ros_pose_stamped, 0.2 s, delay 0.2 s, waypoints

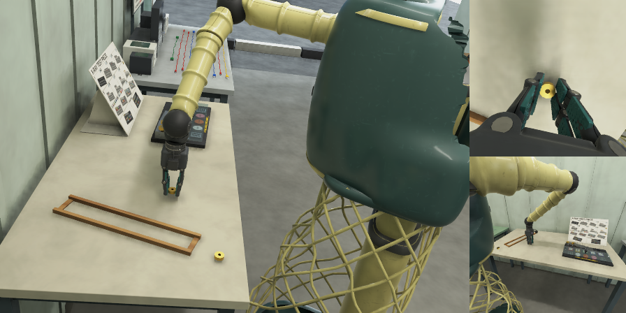R 551 170 37, 0 0 -100, -90 -43 0, 25. Base. Camera -65 1193 835, 33 -81 -48, -89 -44 13
pose: {position: {x: 0.5514, y: 0.1696, z: 0.0374}, orientation: {x: 0.846, y: -0.534, z: -0.001, w: 0.002}}
gripper: {position: 0.0249}
base: {forward: 0.0000, left: 0.0000, turn_left: 0.000}

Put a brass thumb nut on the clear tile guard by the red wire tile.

pose: {position: {x: 0.5651, y: 0.1385, z: 0.0974}, orientation: {x: 0.882, y: -0.471, z: 0.000, w: 0.000}}
gripper: {position: 0.0121}
base: {forward: 0.0003, left: 0.0000, turn_left: 0.000}
